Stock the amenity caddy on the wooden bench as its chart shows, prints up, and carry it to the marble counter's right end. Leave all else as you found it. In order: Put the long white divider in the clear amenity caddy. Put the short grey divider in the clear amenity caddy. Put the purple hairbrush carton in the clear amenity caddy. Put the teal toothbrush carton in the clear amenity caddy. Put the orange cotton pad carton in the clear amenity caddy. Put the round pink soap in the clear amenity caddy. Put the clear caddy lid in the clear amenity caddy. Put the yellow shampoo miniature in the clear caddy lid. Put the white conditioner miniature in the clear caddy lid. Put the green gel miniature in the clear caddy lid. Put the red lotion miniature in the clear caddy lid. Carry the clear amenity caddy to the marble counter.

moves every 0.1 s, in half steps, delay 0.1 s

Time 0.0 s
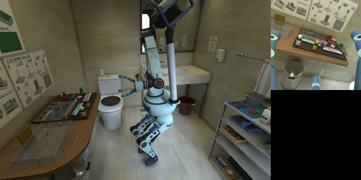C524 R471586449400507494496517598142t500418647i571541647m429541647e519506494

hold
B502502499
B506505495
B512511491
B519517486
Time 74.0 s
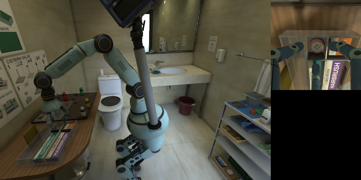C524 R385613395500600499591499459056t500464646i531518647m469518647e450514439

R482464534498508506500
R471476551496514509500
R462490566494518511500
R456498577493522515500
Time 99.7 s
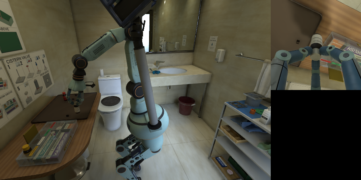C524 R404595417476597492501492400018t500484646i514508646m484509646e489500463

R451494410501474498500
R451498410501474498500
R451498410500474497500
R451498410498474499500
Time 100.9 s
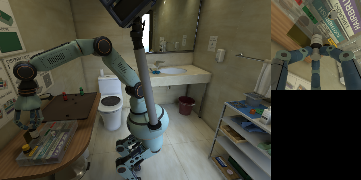C524 R376596365486598485546493412018t500484646i514509646m484509646e449517431

R498510499
Ri488492493
hold
hold
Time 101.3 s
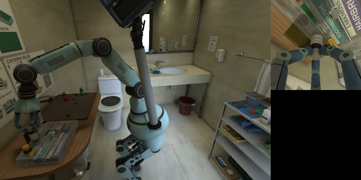C524 R376598365486598485547493412018t500484646i514508646m484509646e449518430

R500504500
R500508497502500501500
R498510499
R498512499
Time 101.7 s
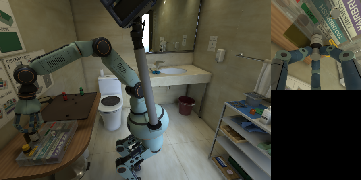C524 R376599364485598485547494412018t500483646i514508646m484509646e448518430

R500516500
R500522500
R500528500
R500532500
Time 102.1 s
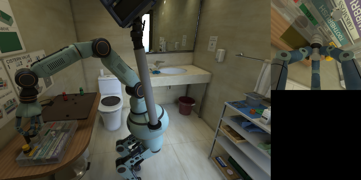C524 R376603364485598485547494412018t500483646i514508646m484509646e448519429

R500530500
R500528500
R500522500
R500516500
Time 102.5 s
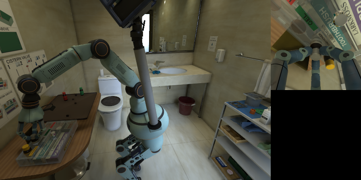C524 R376609364485598485547494412018t500483646i514508646m484509646e446520428

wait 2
R500502500t500508496i491494495m509494495
Rt500503499i497498499m503498499
R500500500t500499500i501501500m499501500
Rt500497500i503502500m497502500
Rt500495500i504502500m496502500
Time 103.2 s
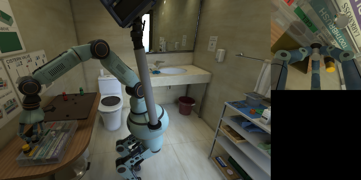C524 R376611365485598485547494412020t500483646i515509646m483509646e446520428

Rt500490500i509505500m492505500
Rm494504500
hold
Ri502501500
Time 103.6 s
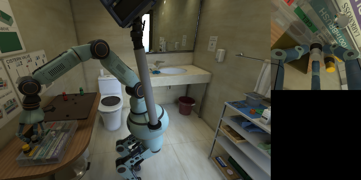C524 R376611364485598485547494412036t500474646i522513646m477513646e446520428

hold
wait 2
R500496500
R500484500
R499466502
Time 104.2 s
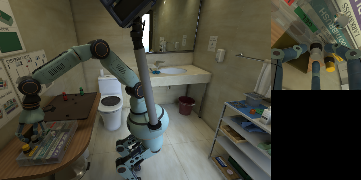C524 R376610365485598485547494412040t500472646i524514646m476514646e446520428

R500448510502502501500
R502436524503506500500
R500436546503508500500
R499448570503510500500
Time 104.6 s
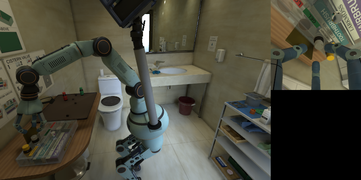C524 R376598368485598487544495410040t500472646i524514646m476514646e449517431

R500466588502512501500
R500480598503514502500
R500492603504514501500
R498500604504516501500
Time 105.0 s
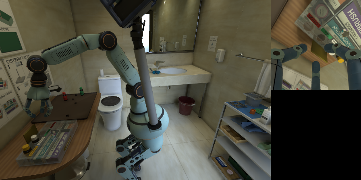C524 R375591388482598489536496407040t500472646i524514646m476514646e456511441

R500504603504516501500
R501504604504516501500
R500504603505518504500
R500504603505518504500
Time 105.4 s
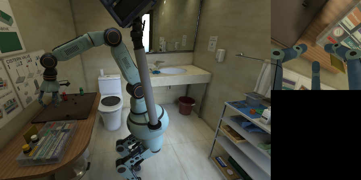C524 R375592411480598494524498403040t500472646i524514646m476514646e462506449

R500504606505518504500
R500504606503518502500
R500504606503518502500
R500504606505518504500
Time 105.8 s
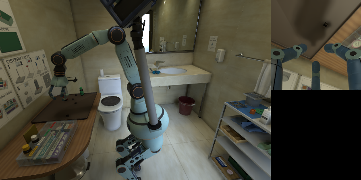C524 R375593434477597498511500401040t500472646i524514646m476514646e469504454

R500502603505518504500
R500504603505518504500
R500504603505518504500
R500504603504516505500
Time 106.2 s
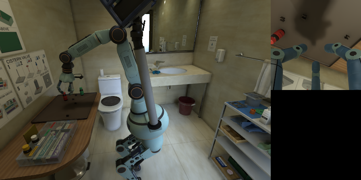C524 R375594457475597503497503400040t500472646i524514646m476514646e472503457

R500504606504516505500
R499504607504516505500
R500504606505516504500
R500504603503514502500
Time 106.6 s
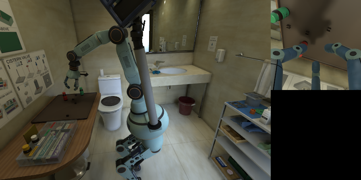C524 R375595480472596508485504401040t500472646i524514646m476514646e472503458

R500504603502514504500
R499506600502512504500
R499506590502510504500
R500510573503508502500
